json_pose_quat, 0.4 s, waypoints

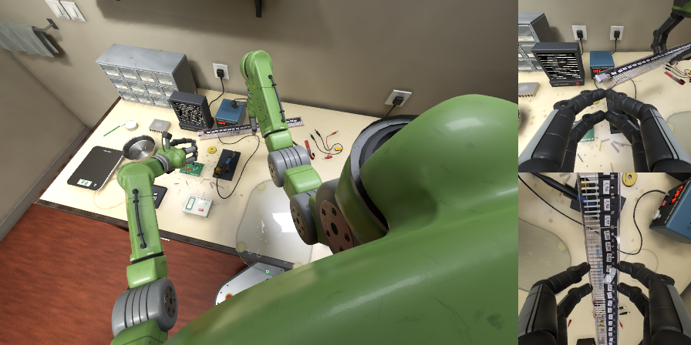R 574 -325 220, 0 0 -100, 93 -37 0, 37, tips 18 -27 145, 18 26 145, -18 26 146, -18 -27 146. L 608 -65 234, 52 -67 -53, -78 -62 2, 0, tips 18 7 146, 18 -6 146, -18 -6 145, -18 7 145. Head -32 60. Camera 91 -36 844, 42 -26 -87, -52 -85 0
{"right": {"position": [0.574, -0.325, 0.220], "rotation": [0.001, 0.828, 0.561, -0.002], "gripper": 0.037, "thumb": [0.018, -0.027, 0.145], "index": [0.018, 0.026, 0.145], "middle": [-0.018, 0.026, 0.146], "ring": [-0.018, -0.027, 0.146]}, "left": {"position": [0.608, -0.065, 0.234], "rotation": [0.219, 0.789, -0.376, 0.433], "gripper": 0.000, "thumb": [0.018, 0.007, 0.146], "index": [0.018, -0.006, 0.146], "middle": [-0.018, -0.006, 0.145], "ring": [-0.018, 0.007, 0.145]}, "head": [-0.552, 1.052]}

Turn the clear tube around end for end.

{"right": {"position": [0.574, -0.325, 0.221], "gripper": 0.022, "thumb": [0.018, 0.010, 0.127], "index": [0.018, -0.022, 0.116], "middle": [-0.018, -0.023, 0.116], "ring": [-0.018, 0.023, 0.115]}, "left": {"position": [0.632, -0.066, 0.230], "rotation": [0.388, 0.809, -0.214, 0.386], "thumb": [0.018, 0.004, 0.145], "index": [0.018, -0.003, 0.145], "middle": [-0.018, -0.003, 0.144], "ring": [-0.018, 0.004, 0.144]}}
